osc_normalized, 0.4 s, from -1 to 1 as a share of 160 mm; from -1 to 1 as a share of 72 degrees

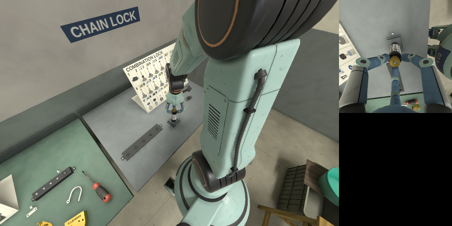R 288 -147 136, -1 0 -100, -74 67 0, 30, tips 0 -23 146, 20 12 146, -20 11 146. Base. Camera 23 159 672, 41 -41 -82, -71 -71 0

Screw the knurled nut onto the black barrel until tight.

[0.000, 0.000, 0.000, 0.000, 0.000, -0.432, 0.89, 0.000, 0.036, 0.001, -0.040, -0.021, 0.001, 0.040, -0.021, 0.001, 0.000, 0.000, 0.000]
